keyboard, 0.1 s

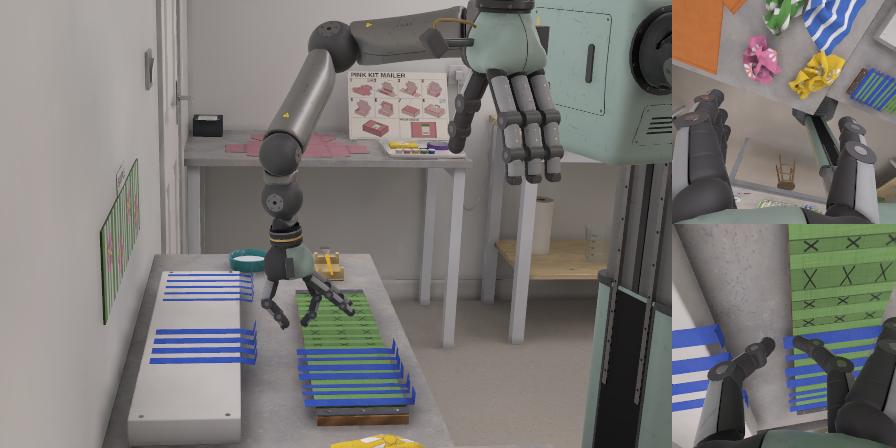R -58 646 1621, 11 99 1, 99 -11 10, 20, tips 0 -20 145, 23 103 129, 0 18 147, -23 103 129. L 172 193 970, 0 100 0, -40 0 92, 126, tips 0 76 145, 23 -74 147, 0 -74 147, -23 -74 147. Base. Camera 720, 1 27 96, 100 -3 0

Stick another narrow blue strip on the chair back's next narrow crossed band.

R> a10 r3 w22 k1 j2 x1 L> w1
